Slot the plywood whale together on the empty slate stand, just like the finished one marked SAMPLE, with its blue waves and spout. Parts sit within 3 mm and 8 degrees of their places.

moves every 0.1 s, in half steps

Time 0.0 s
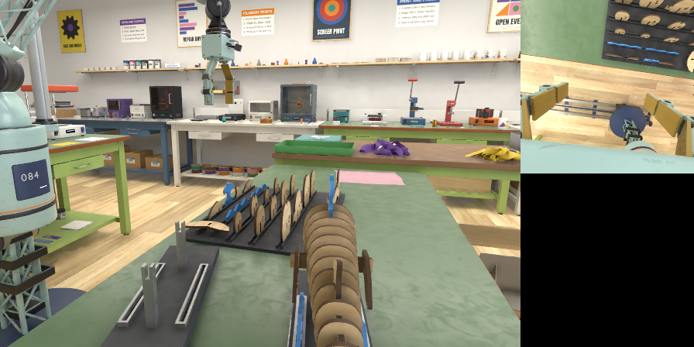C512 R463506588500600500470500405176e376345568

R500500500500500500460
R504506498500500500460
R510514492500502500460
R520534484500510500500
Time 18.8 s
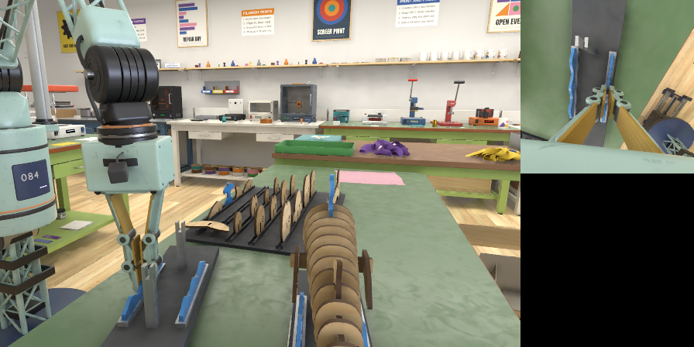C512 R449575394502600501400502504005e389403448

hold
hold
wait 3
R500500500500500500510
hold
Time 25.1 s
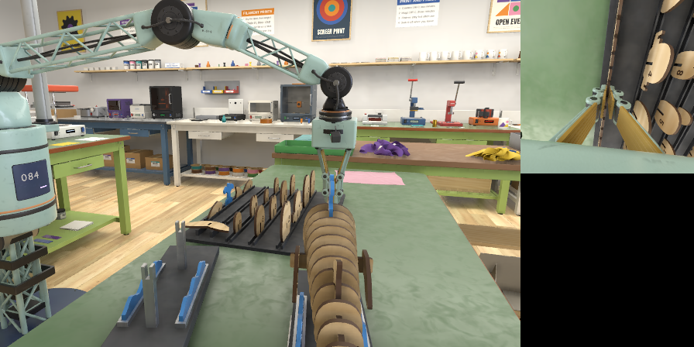C512 R554573504503600507405500531005e443449519

R500440500
R494416494
R478402478
R460404456500500502500
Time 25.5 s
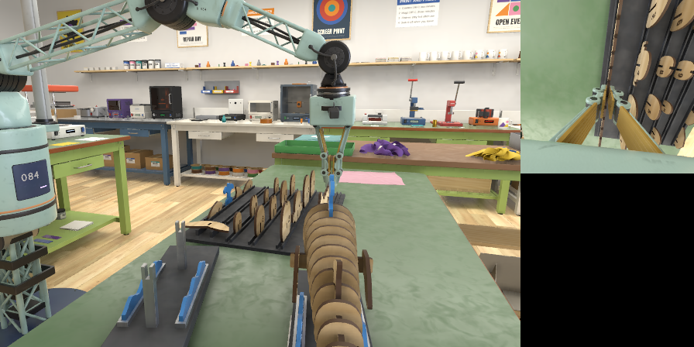C512 R552556501504600506405502531005e440436518

R438428430500498502500
R422456412500496504500
R412476400500494504500
R412484400498494504500
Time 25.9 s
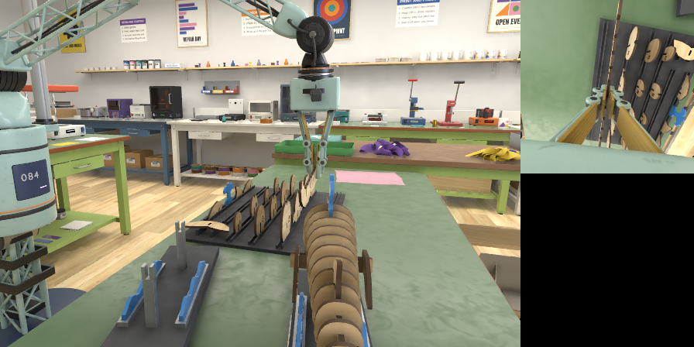C512 R538547486504600506404502528005e430415508

R412488400498492504500
R412492400496490504500
R410492398496490504500
R412490400496492504500
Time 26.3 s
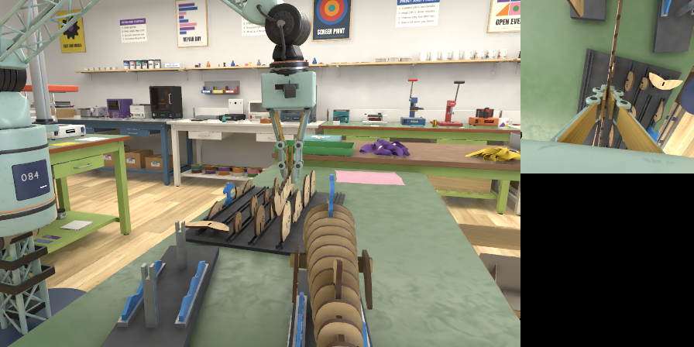C512 R517545462504600504402503521005e420403497

R414490400496492506500
R414492402496492504500
R412494400498492504500
R412490400498490504500
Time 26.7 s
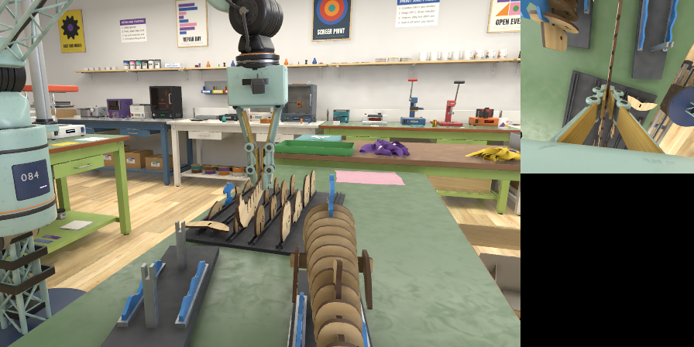C512 R498543441502600503401502514005e410395485

R412490398496490504500
R412492400496492504500
R412492400496492504500
R414494402496492502500
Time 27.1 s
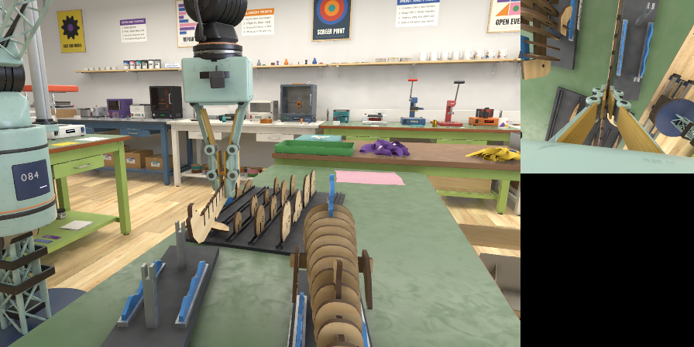C512 R480542420501600502400501507005e399389473

R416496404496494502500
R420498408496496502500
R430506420
R444516436498498504500
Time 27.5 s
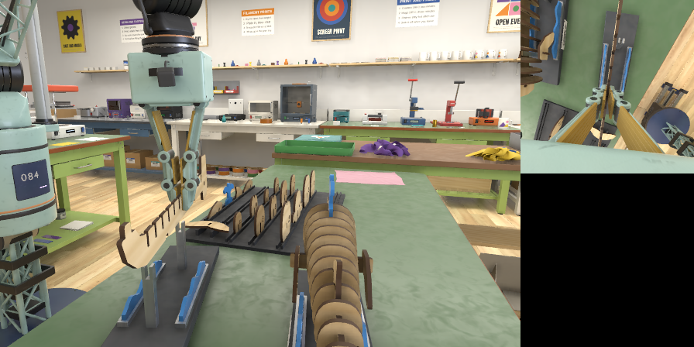C512 R463542402501600501400501505005e390387463

R464524458
R482528476
R492524490
R498516498498500500500
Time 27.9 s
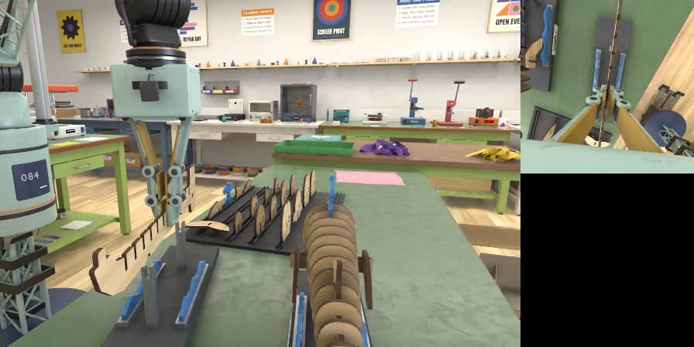C512 R460547397500600500400500504005e389391458

R500508502
hold
hold
R500500500
R500502500
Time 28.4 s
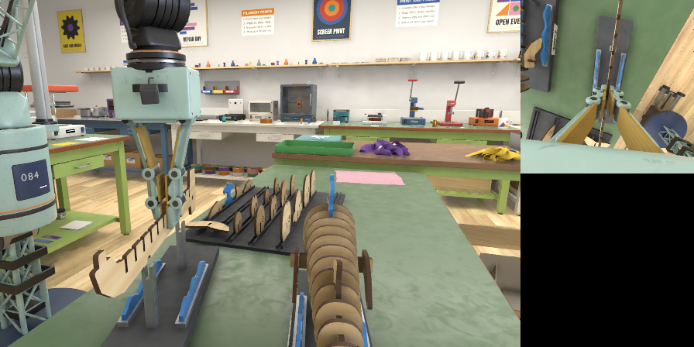C512 R460548397500600500400500504005e389391458

R500504500
R502508500502500498500
R502510500
R500510500
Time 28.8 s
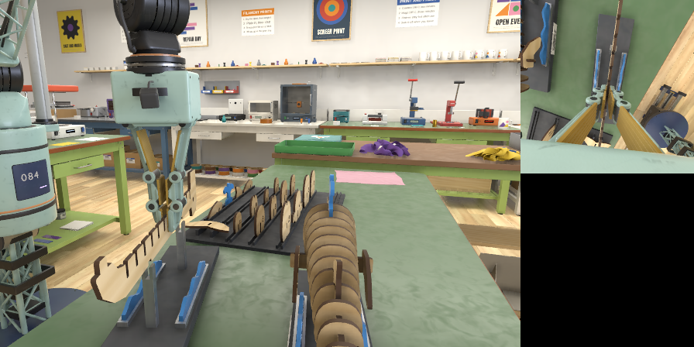C512 R460549397501600501400501504005e389392457

R500510500
R500510500
R500510500
R500508500
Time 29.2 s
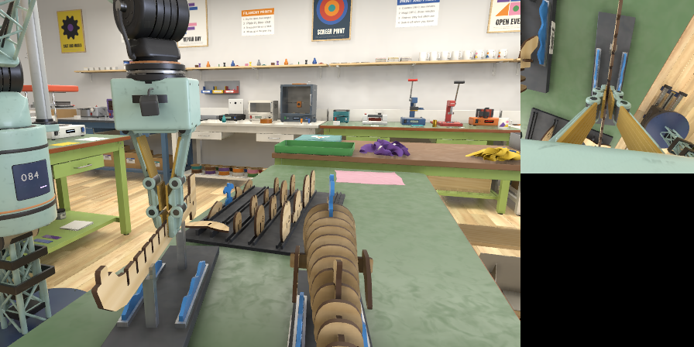C512 R460552397501600501400501504005e390393457

R500510500
R500512500
R500510500
R500510500
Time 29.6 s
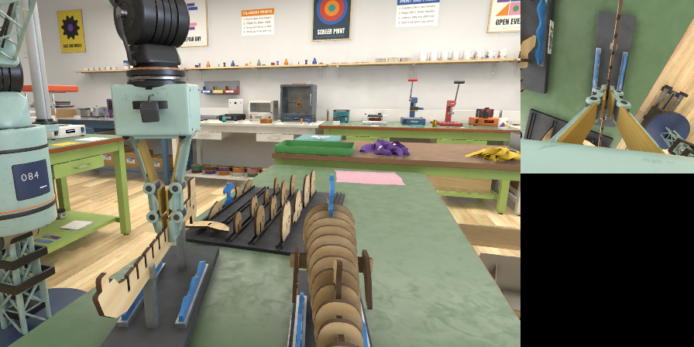C512 R460554397501600501400501504005e390394456

R500510500
R500510500
R500508502
R500506500
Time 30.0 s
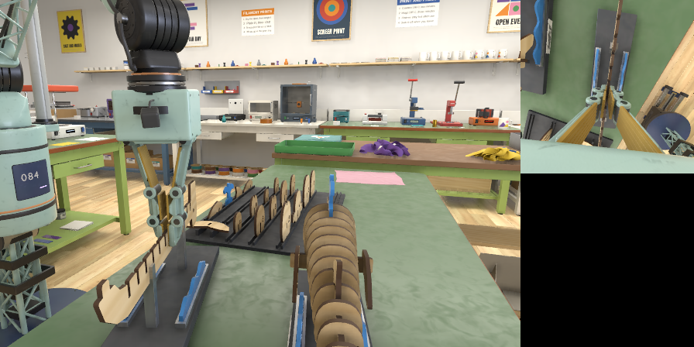C512 R460556397501600501400501504005e391395456

hold
R500502500500500500500
hold
R500502500500500500510
hold
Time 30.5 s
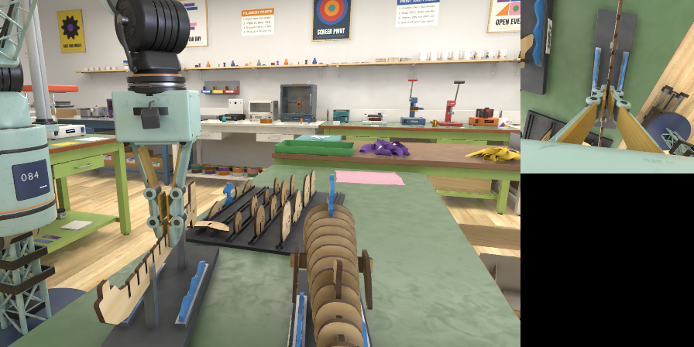C512 R460556397501600501400501504005e391395456

hold
hold
R500496500
R500488500
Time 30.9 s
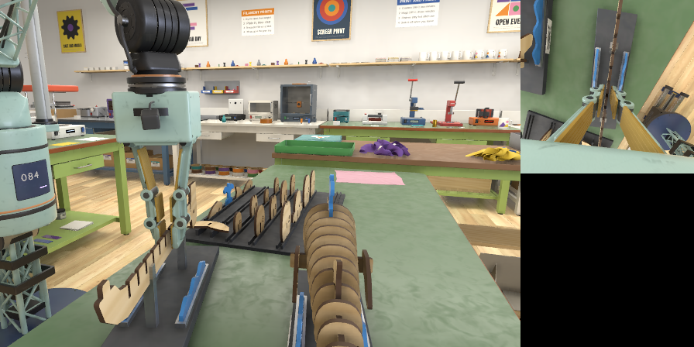C512 R460556397501600501400501504016e391395456

R500476500
R500464500
R500454502
R502440508
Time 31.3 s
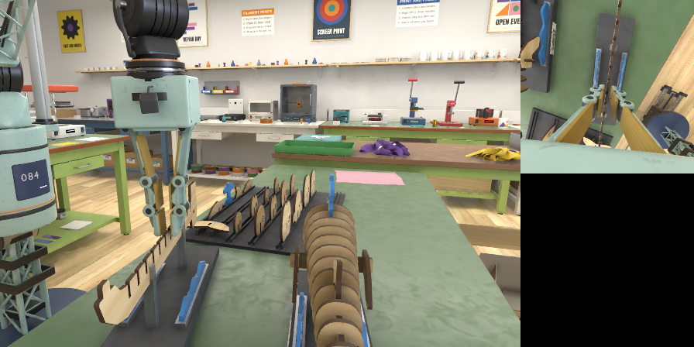C512 R460549397501600500400501504016e389391457

R508432522
R518436556
R530452590500502502506
R538478614500504502500
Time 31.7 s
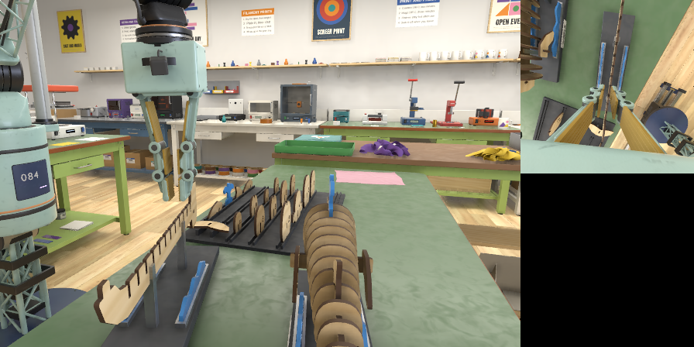C512 R462538405502600500400502504016e388381467

R542504620502506502500
R542520622502508502500
R542526622502508502500
R540526622502508500500
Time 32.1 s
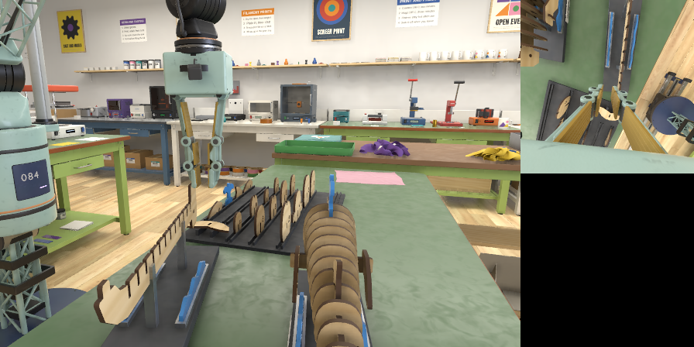C512 R472539434501600499401501510022e395378481

R542526620502510500500
R540526622504510500500
R542528622504508500500
R540528620502508500500
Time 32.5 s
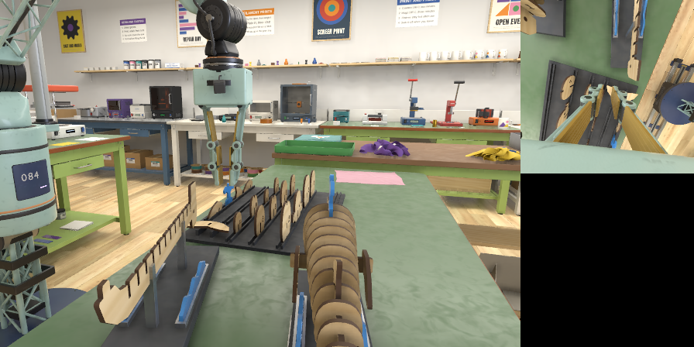C512 R481545459500600499401500517022e402379495

R542526620502510500500
R542526620502510498500
R542526620504508498500
R540524622504508498500
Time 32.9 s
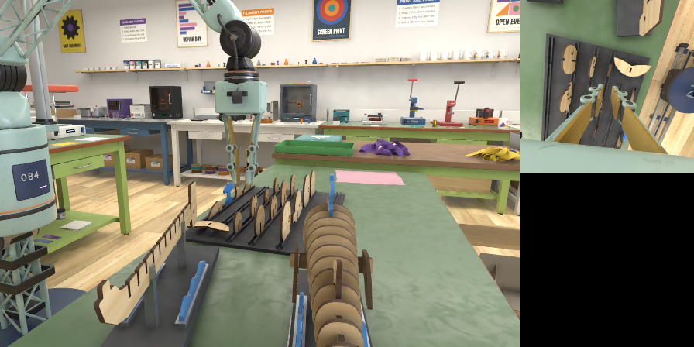C512 R489550482500600499403500523022e410382510

R542526620502508500500
R542526620502508500500
R542528618502508498500
R534528606
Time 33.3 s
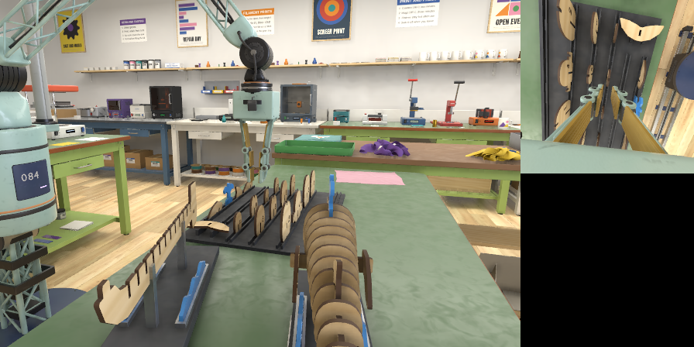C512 R498555507499600499404500529022e418387525

R530528592504502498500
R524528570
R516526550
R508524524502500498500
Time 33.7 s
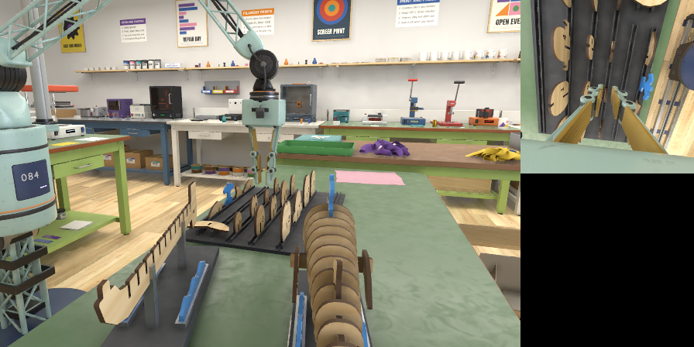C512 R503562526499600499405499531022e422392534

R504520506
hold
hold
R500500500
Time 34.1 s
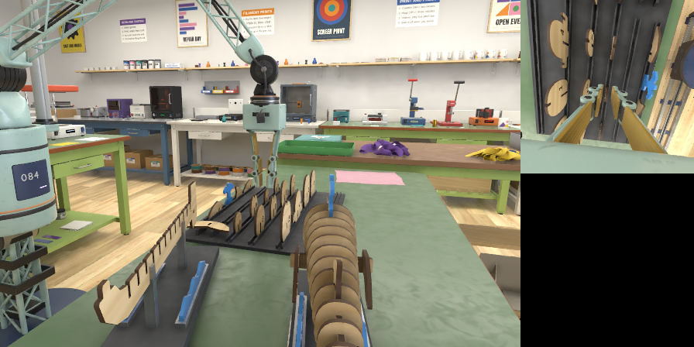C512 R504564527500600500405500531022e423394535

hold
hold
R500500500
R500508500
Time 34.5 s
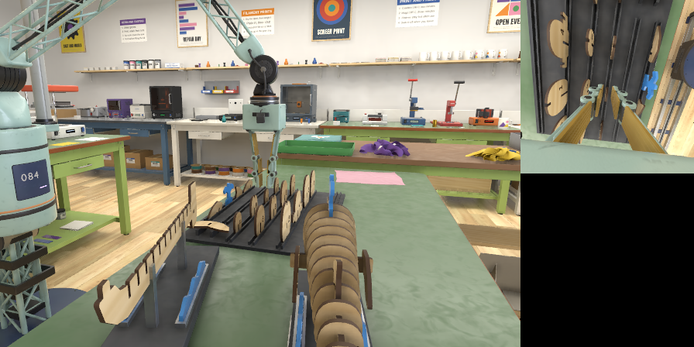C512 R504565527500600500405500531022e423394535

R500520500
R500530500
R500534500
R500526500
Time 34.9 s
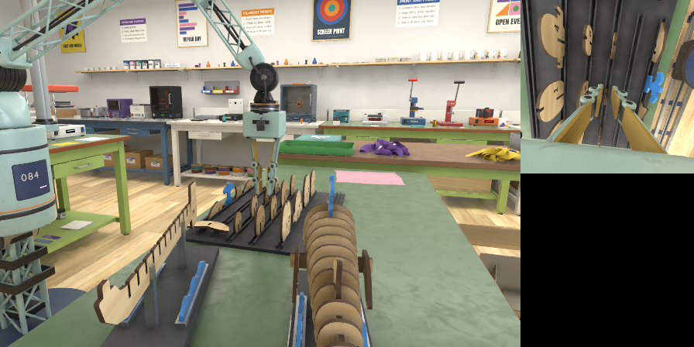C512 R504570527500600500405500531022e426398534

R500516500500500498478
R498508500
hold
R500500500
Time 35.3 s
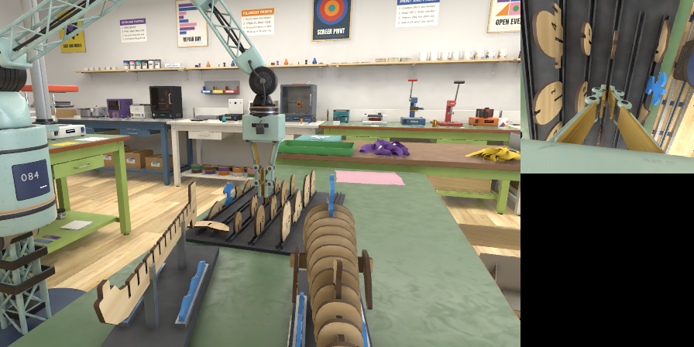C512 R504572527500600500405500531005e426399534

hold
hold
R500498500
R500488500
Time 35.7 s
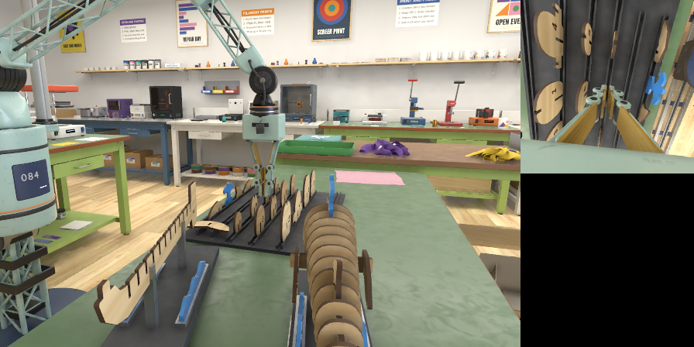C512 R504572527500600500405500531004e426399534

R500470500
R500442500
R498420494
R488420456500498502500
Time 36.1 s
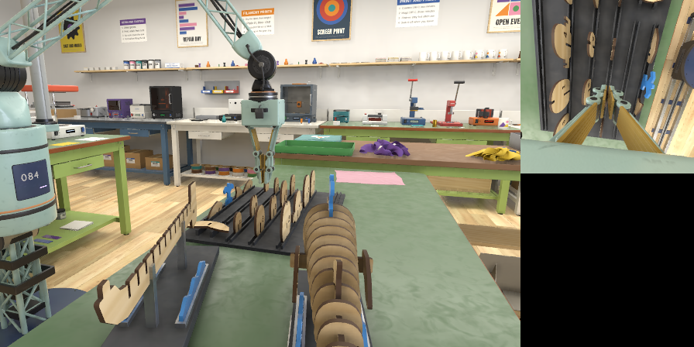C512 R504559526502600500405502531004e422391534

R480438414500494504500
R474460382502488502500
R472474372502480502500
R470482368500468502500
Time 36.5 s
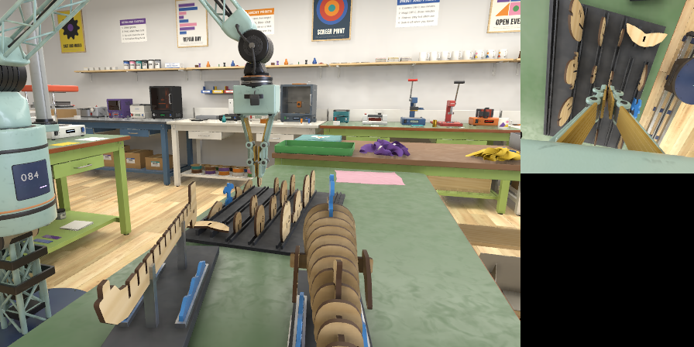C512 R498551502501600501402500519004e415384521

R470484368498460502500
R470486370496454500500
R470486370496452500500
R470486370496450500500
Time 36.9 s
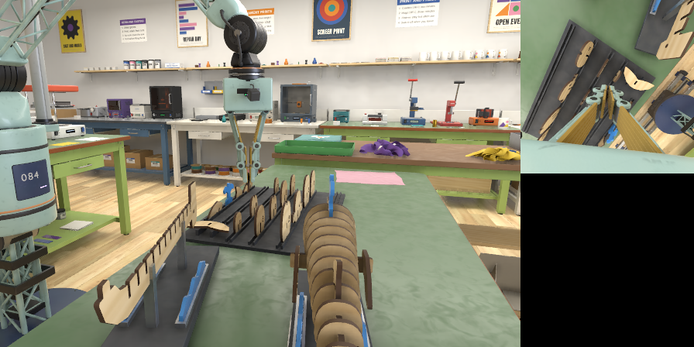C512 R492547474501600501401501485004e410383505

R468486368498450502500
R470486368498452500500
R470488370496452500500
R470486370496452500500
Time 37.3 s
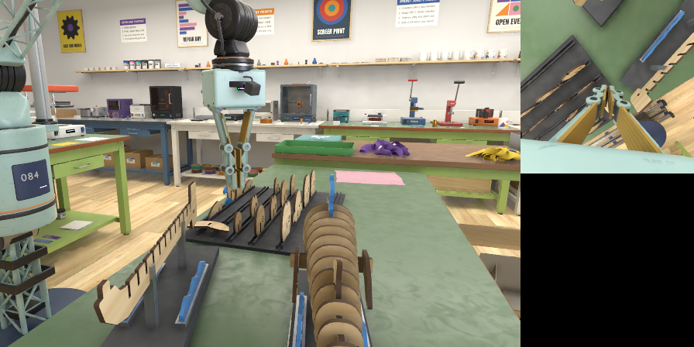C512 R485544447500600502413501450004e404385489

R470486370496450500500
R470486368496450500500
R470488370496452500500
R470488370496452500500
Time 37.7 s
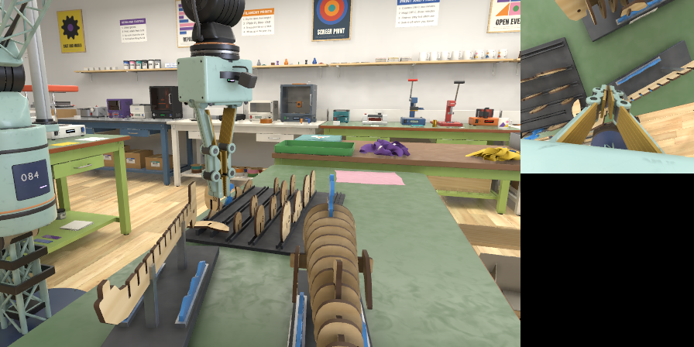C512 R479541419500600501437501422004e399389474

R470486370496450500500
R470486370498450498500
R472488370498452498500
R470486368496454500500
